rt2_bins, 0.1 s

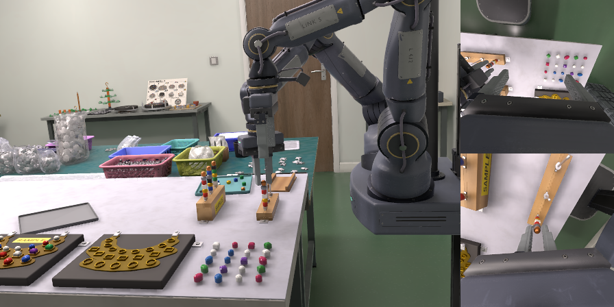R 402 168 958, 0 0 -100, -90 -44 0, 19. L 363 331 1079, 0 0 -100, 0 100 0, 110. Base. Camera 208 1390 1297, 22 -95 -21, -98 -20 -8

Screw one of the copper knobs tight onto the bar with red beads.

0 129 128 128 128 128 132 212 128 128 128 128 128 128 0 128 128 128
